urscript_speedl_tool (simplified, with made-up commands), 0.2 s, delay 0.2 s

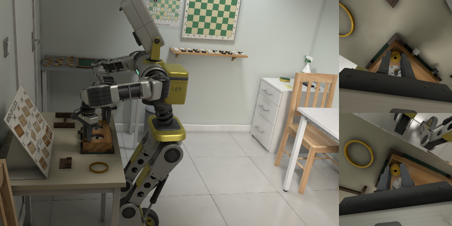R -256 778 1773, 0 100 0, 77 0 -63, 22. L -308 779 1551, 0 100 0, -68 0 74, 24. Base. Camera 854, 4 37 93, 99 -11 0

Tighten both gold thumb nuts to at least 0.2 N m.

right: speedl(in_tool([-0.001, 0.000, 0.002, 0.00, 0.00, 1.95]), a=5)
right: rq_move(255)
left: speedl(in_tool([0.000, 0.000, 0.000, 0.00, 0.00, 1.96]), a=5)
left: rq_move(255)
set_base([0.000, 0.000, 0.00])
